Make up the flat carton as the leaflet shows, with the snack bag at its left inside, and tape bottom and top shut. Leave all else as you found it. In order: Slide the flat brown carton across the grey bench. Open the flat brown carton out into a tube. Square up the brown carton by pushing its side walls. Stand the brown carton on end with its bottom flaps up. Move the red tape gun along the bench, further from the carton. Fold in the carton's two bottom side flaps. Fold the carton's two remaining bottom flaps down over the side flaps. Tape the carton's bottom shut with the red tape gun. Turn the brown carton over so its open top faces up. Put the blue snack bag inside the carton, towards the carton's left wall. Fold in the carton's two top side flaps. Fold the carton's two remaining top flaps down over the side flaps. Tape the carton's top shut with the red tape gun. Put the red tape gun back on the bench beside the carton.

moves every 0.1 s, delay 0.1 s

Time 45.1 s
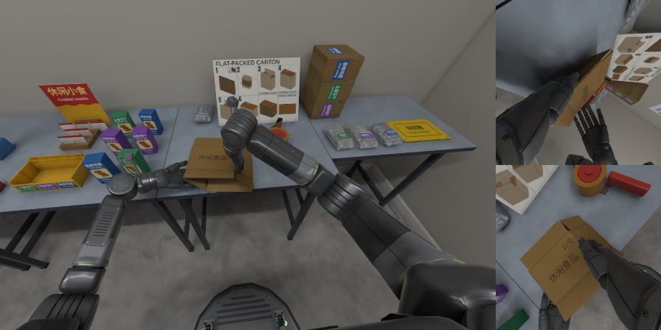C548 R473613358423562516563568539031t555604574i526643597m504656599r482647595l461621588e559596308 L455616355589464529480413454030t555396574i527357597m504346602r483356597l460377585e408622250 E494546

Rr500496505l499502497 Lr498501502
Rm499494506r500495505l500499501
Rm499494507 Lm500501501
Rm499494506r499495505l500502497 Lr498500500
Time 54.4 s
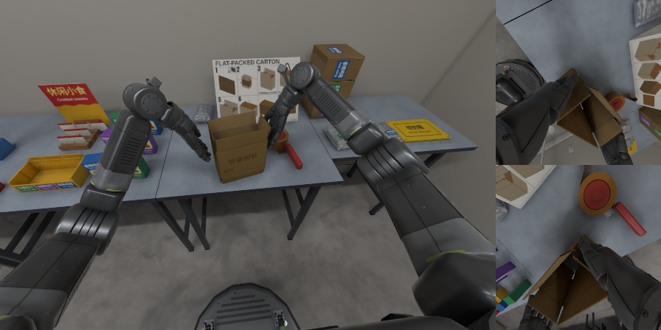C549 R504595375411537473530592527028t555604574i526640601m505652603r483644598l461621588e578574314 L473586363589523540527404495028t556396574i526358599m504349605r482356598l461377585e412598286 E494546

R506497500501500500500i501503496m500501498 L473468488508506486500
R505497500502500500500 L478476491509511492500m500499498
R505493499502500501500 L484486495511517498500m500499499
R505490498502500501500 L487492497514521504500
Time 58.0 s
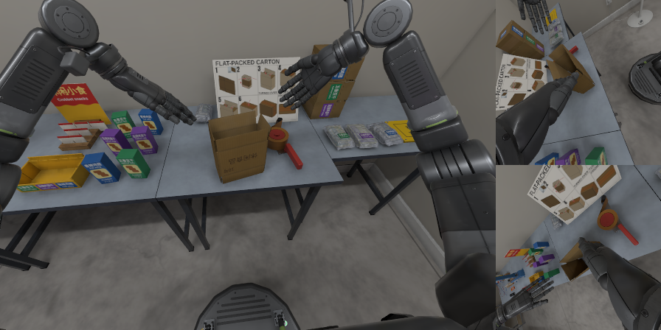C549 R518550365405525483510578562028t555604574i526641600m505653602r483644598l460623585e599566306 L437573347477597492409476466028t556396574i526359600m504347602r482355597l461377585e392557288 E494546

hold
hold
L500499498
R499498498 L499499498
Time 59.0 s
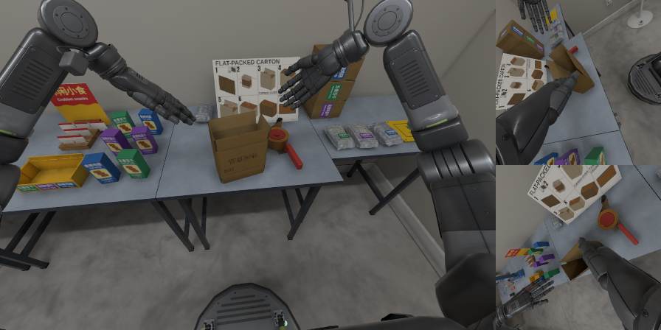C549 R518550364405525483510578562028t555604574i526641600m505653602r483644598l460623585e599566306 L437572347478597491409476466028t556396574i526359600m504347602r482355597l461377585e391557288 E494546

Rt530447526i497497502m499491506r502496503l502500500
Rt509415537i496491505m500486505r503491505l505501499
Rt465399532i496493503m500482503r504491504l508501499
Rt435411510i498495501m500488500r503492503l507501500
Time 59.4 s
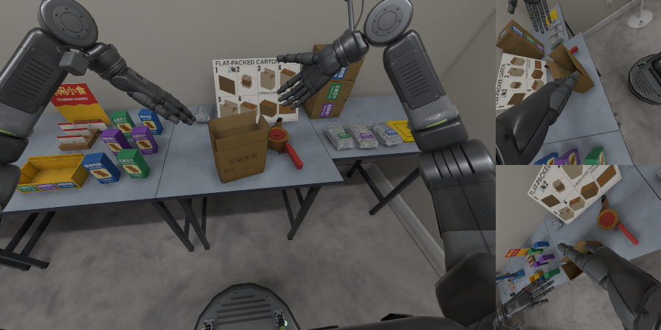C549 R518550364405525483510578562084t580538608i523633607m504640608r485637602l464623585e599566306 L437572347478597491409476466028t556396574i526359600m504347602r482355597l461377585e391557288 E494546

Rt444445494i499498500m500493500
Rt469473489i500499500r501497501l502501500
Rt489490493l501501499
hold
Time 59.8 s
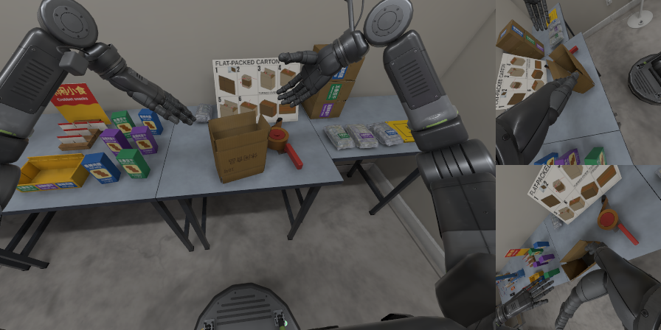C549 R518550364405525483510578562096t517466610i521630607m504630608r487631604l469624585e599566306 L437572347478597491409476466028t556396574i526359600m504347602r482355597l461377585e391557288 E494546

hold
R511501510509501492500 L493500486500490497500
R522502521518502483500 L485501474499479494500
R528504526523502477500 L479502466499473491500
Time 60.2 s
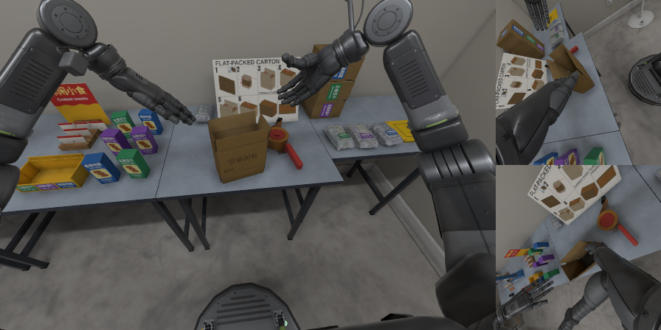C549 R521551367406533486515573567096t516464607i521630607m504630609r488631604l469625583e600564306 L436573343481598489412478459028t556396574i526359600m504347602r482355597l461377585e386559283 E494546

R527507525522501476500 L480502466499473491500
R529512525521500475500 L480502467498473491500
R530516525520499475500 L481502467498474491500
R530521525519499474500 L481503467498474491500
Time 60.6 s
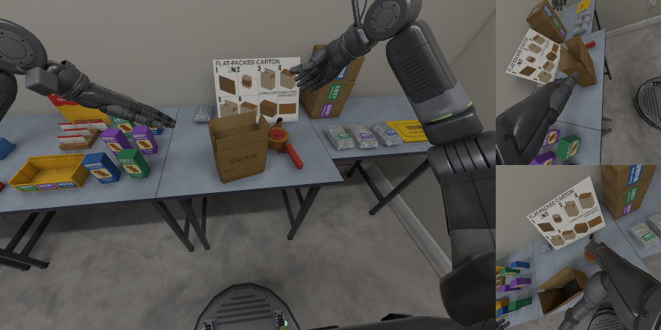C549 R533556379423564501535540585096t516464607i521630607m504630609r488631604l469625583e603560305 L429574331498599484431487429028t556396574i526359600m504347602r482355597l461377585e373563265 E494546

R528522523517499475500 L482503467498474491500
R525522520515499476500 L482503467498473491500
R521520516512499480500 L481502466499473491500
R512512509507499488500 L481502466499474491500
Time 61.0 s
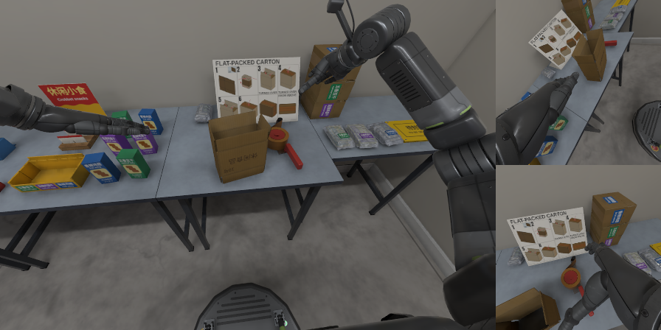C549 R545566389448584517541507591096t516464607i521630607m504630609r488631604l469625583e605561303 L422575317517597485461492408028t556396574i526359600m504347602r482355597l461377585e364560240 E494546

R505504502 L482502466498474491500
R501499499501500499500 L482503466498474491500
L483502468498476492500e509459431
L489501479499484495500
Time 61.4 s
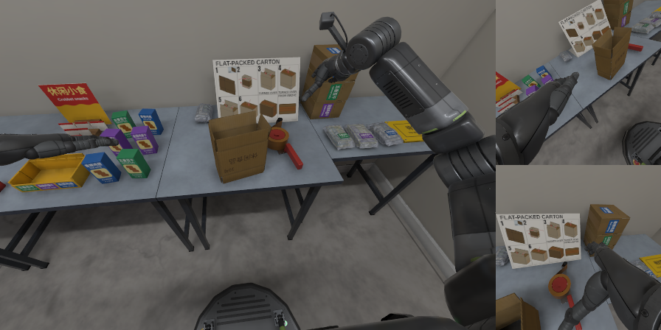C548 R547568391455587520541500591096t516464607i521630607m504630609r488631604l469625583e605562303 L415577304533594492496493400028t556396574i526359600m504347602r482355597l461377585e365544211 E494546

hold
L500500500
hold
hold
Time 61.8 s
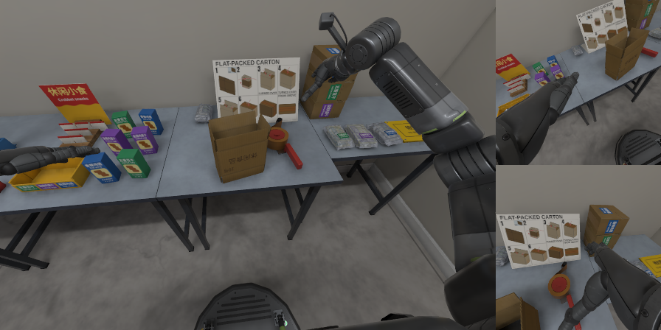C548 R547568391455587521541500591096t516464607i521630607m504630609r488631604l469625583e605562304 L413577301537593495505493400028t556396574i526359600m504347602r482355597l461377585e365542207 E494546

hold
hold
R501500500
R501500501
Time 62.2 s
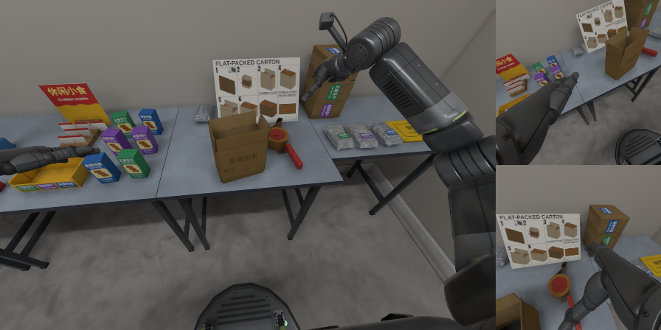C548 R547568391455587521541500591096t516464607i521630607m504630609r488631604l469625583e605562304 L413577301537593495505493400028t556396574i526359600m504347602r482355597l461377585e365542207 E494546

hold
hold
hold
L501499500
B502506496
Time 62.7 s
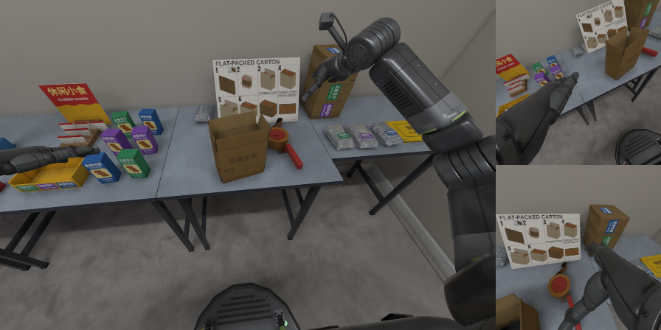C548 R547568391454587521541500591096t516464607i521630607m504630609r488631604l469625583e605562304 L413577301537593495505493400028t556396574i526359600m504347602r482355597l461377585e365542207 E494546

B506517489
B510529481
L494502501 B514540474
B517549468
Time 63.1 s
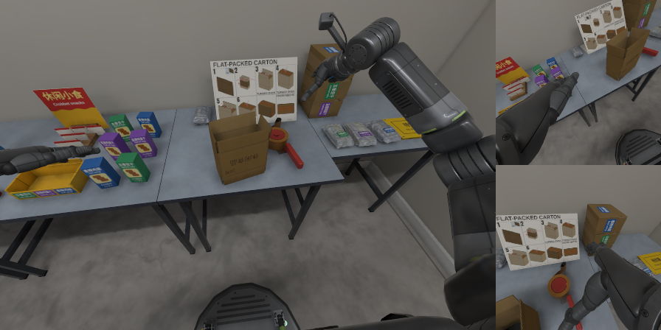C548 R546568391454586521541500591096t516464607i521630607m504630609r488631604l469625583e603562304 L412577301536593495505493400028t556396574i526359600m504347602r482355597l461377585e364542207 E494546

B519555463
B521559461
B521559460
B521558462
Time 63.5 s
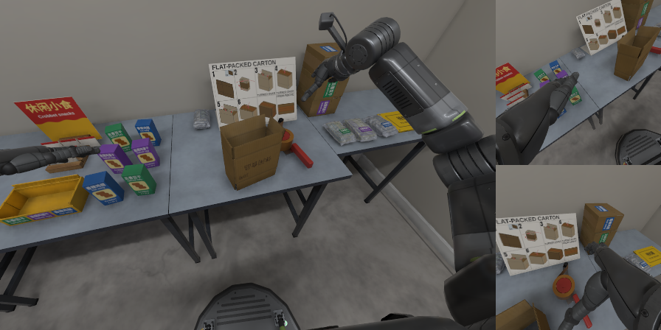C548 R547568391455587521541500591096t516464607i521630607m504630609r488631604l469625583e605562304 L413577301537593495505493400028t556396574i526359600m504347602r482355597l461377585e366542208 E494546

B519554464
B517547469
B513538474
B509528481
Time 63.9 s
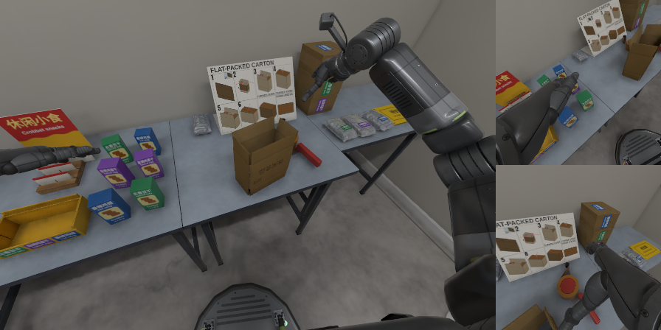C548 R548568391455587521541500591096t516464607i521630607m504630609r488631604l469625583e607562303 L414578301537593495505493400028t556396574i526359600m504347602r482355597l461377585e367542208 E494546

B505516489
hold
hold
hold
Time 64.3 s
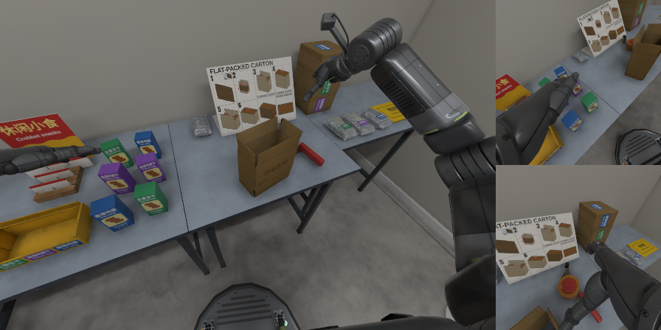C548 R548568391454587521541500591096t516464607i521630607m504630609r488631604l469625583e606562303 L414577301537593495505493400028t556396574i526359600m504347602r482355597l461377585e366542208 E494546

hold
hold
hold
hold
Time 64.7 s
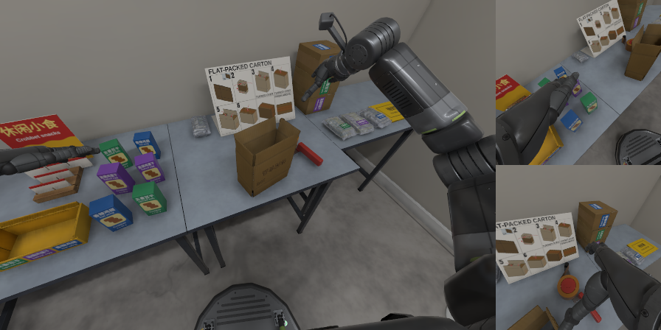C548 R547568391455587520541500591096t516464607i521630607m504630609r488631604l469625583e605562304 L413577301537593495505493400028t556396574i526359600m504347602r482355597l461377585e366542207 E494546

hold
hold
R499520508
R497540516
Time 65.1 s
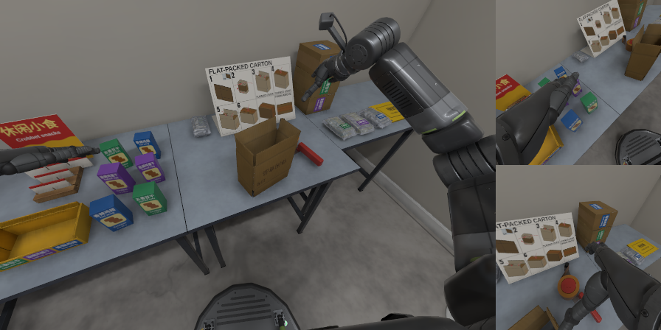C548 R547570392454587521541499591096t516464607i521630607m504630609r488631604l469625583e604563304 L413577301537593495505493400028t556396574i526359600m504347602r482355597l461377585e365542208 E494546

R496554521
R496553522
R496552522
R496551521e486517504
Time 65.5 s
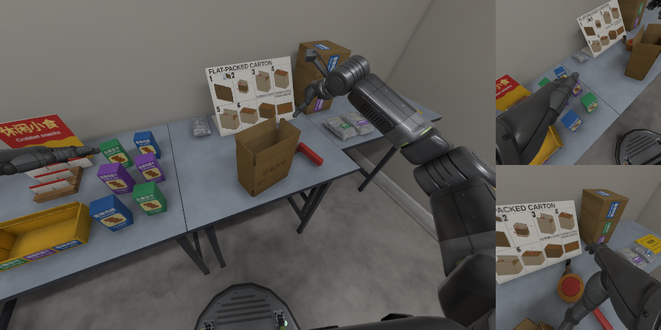C548 R545592401454587520540500591096t516464607i521630607m504630609r488631604l469625583e600572305 L413577301537593495505493400028t556396574i526359600m504347602r482355597l461377585e365542207 E494546

R496551520
R496548519
R498533512
R500511505
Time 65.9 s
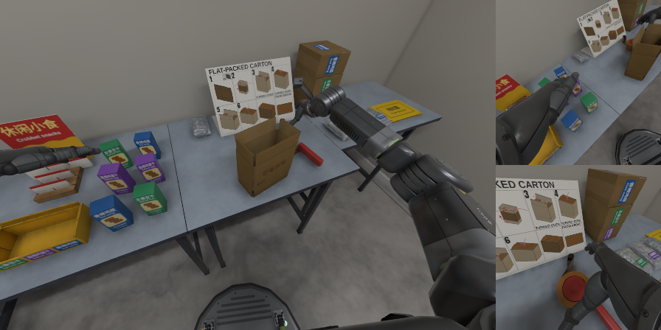C548 R543611408454587520540500592096t516464607i521630607m504630609r488631604l469625583e594578307 L413577301537593495505493400028t556396574i526359600m504347602r482355597l461377585e366542207 E494546

hold
hold
hold
R502521500500501500500t499505505i500495505m500495505r500495505l502496505
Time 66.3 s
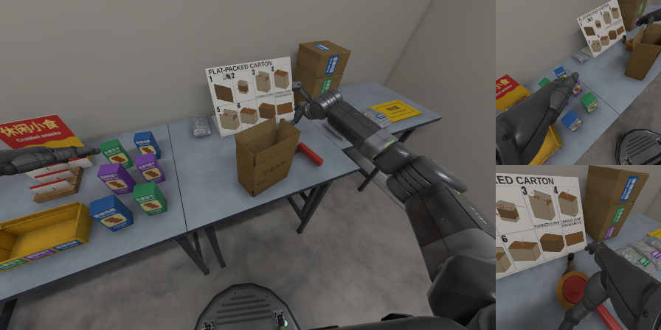C548 R543611409454587520541500591096t516464607i521630607m504630609r488631604l469625583e593578307 L413577301537593495505493400028t556396574i526359600m504347602r482355597l461377585e365542207 E494546

R503542500500502500500
R502549499i500495504m500495504r500495504
R501537500500501501500t500504502i500497501m500498500
R501530500t501500499m500499500r500499501l500499501e495509498
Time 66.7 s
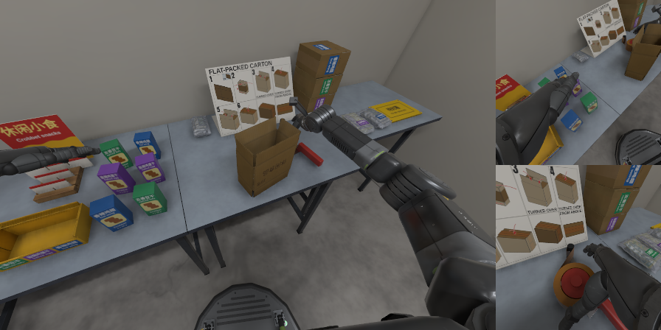C548 R544627409455587521542500591096t515469612i521624612m504625613r488625609l471621588e591585305 L413577301537593495505493400028t556396574i526359600m504347602r482355597l461377585e365542207 E494546

R501527499t500500499i500498501m500499501
R501517499t500504502i500496502m500497501
Rt500509506i500494504m500496502
Rt500508505m500497501
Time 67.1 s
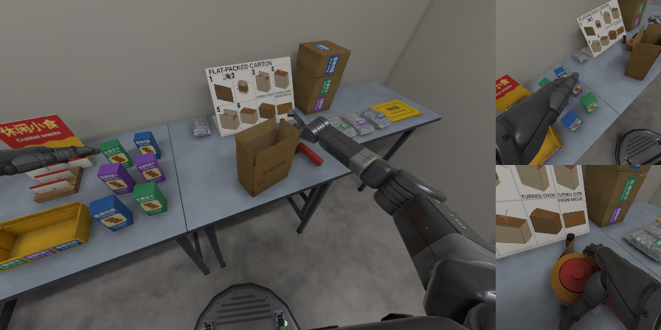C548 R544635409454586521542500591096t515473614i521619614m504622614r488625610l471620589e590587305 L413577301537593495505493400028t556396574i526359600m504347602r482355597l461377585e366542207 E494546

hold
Rt500493496i500506497m500503499
Rt500490495
Rt500492496m500503499
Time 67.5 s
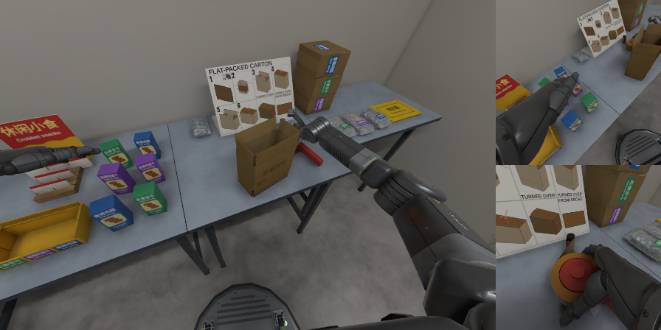C548 R544635409454586521542500591096t515471613i521622613m504623614r488625610l471620589e590587305 L413577301537593495505493400028t556396574i526359600m504347602r482355597l461377585e366542207 E494546

R501499500t500498499
hold
R501499500
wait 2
Rt500505503i500495504m500495504r500494504l501497503
hold
